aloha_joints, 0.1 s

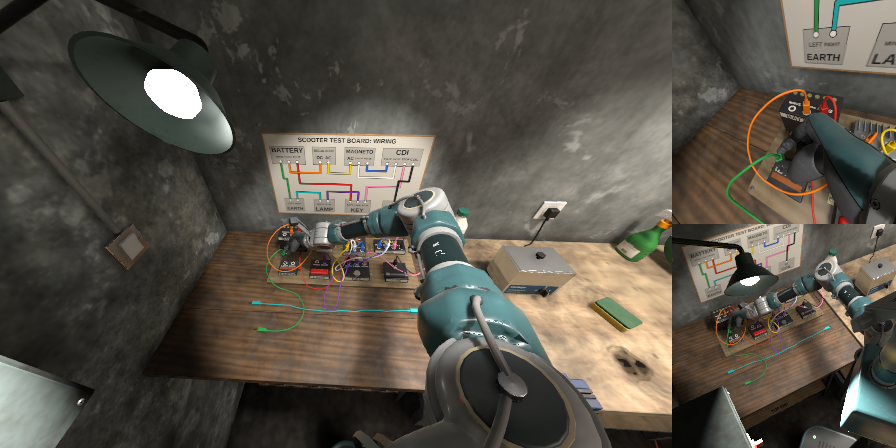R joints 75 52 -113 74 56 -8 106, 665 -259 88, 25 66 -70, 84 -51 -19, 0, tips 8 38 123, 17 55 126, 7 45 63, -10 43 56, -22 41 51. Torso joints 839. Base. Camera 120 -58 718, 58 -47 -66, -63 -77 0
[1.313, 0.915, -1.975, 1.292, 0.975, -0.139, 1.856, 0.00, 0.008, 0.038, 0.123, 0.017, 0.055, 0.126, 0.007, 0.045, 0.063, -0.010, 0.043, 0.056, -0.022, 0.041, 0.051, 0.839, 0.000, 0.000, 0.000]

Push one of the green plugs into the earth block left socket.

[1.303, 0.916, -1.961, 1.294, 0.964, -0.145, 1.860, 0.00, 0.019, 0.070, 0.108, 0.023, 0.022, 0.107, 0.007, 0.045, 0.064, -0.011, 0.042, 0.056, -0.022, 0.041, 0.050, 0.839, 0.000, 0.000, 0.000]
